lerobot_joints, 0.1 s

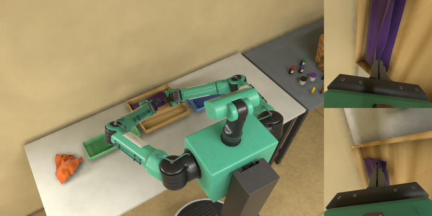R joints 72 20 -101 74 -144 52 -14, 773 -83 44, 64 3 -77, -77 -5 -64, 2. L joints 76 21 -108 76 37 -53 -4, 767 107 45, 64 4 -77, -76 -4 -64, 2. Torso joints 753. Base. Camera -426 536 1566, 58 -28 -77, -46 -89 -2
{"right_j1.pos": 72.4, "right_j2.pos": 20.0, "right_j3.pos": -101.2, "right_j4.pos": 73.7, "right_j5.pos": -143.9, "right_j6.pos": 51.9, "right_j7.pos": -14.2, "right_grip.pos": 2, "left_j1.pos": 76.4, "left_j2.pos": 20.8, "left_j3.pos": -108.2, "left_j4.pos": 75.8, "left_j5.pos": 36.9, "left_j6.pos": -53.5, "left_j7.pos": -3.5, "left_grip.pos": 2, "t1.pos": 752.6, "forward.pos": 0.0, "left.pos": 0.0, "turn_left.pos": 0.0}

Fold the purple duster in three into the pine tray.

{"right_j1.pos": 71.9, "right_j2.pos": 20.2, "right_j3.pos": -101.4, "right_j4.pos": 74.1, "right_j5.pos": -145.0, "right_j6.pos": 51.8, "right_j7.pos": -13.2, "right_grip.pos": 0, "left_j1.pos": 75.9, "left_j2.pos": 20.9, "left_j3.pos": -108.2, "left_j4.pos": 76.1, "left_j5.pos": 36.1, "left_j6.pos": -53.3, "left_j7.pos": -2.8, "left_grip.pos": 0, "t1.pos": 752.7, "forward.pos": 0.1, "left.pos": 0.0, "turn_left.pos": 0.0}
